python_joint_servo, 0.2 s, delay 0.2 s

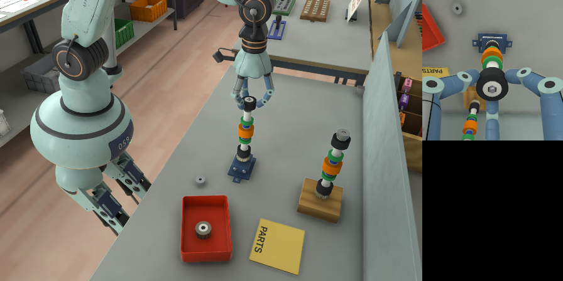R joints -2 15 96 0 61 -60, 477 17 255, 1 0 -100, 48 88 1, 38, tips 0 -28 146, 23 13 146, -23 13 146. Torso joints 267. Base. Camera 621 -718 745, -25 72 -65, 94 33 1
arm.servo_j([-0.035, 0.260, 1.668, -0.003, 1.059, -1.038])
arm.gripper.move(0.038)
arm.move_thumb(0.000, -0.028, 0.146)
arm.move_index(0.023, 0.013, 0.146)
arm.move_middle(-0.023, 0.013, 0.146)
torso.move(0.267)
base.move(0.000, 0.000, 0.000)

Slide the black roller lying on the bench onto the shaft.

arm.servo_j([-0.034, 0.271, 1.683, -0.003, 1.034, -1.039])
arm.gripper.move(0.024)
arm.move_thumb(0.000, -0.025, 0.145)
arm.move_index(0.020, 0.011, 0.145)
arm.move_middle(-0.020, 0.011, 0.145)
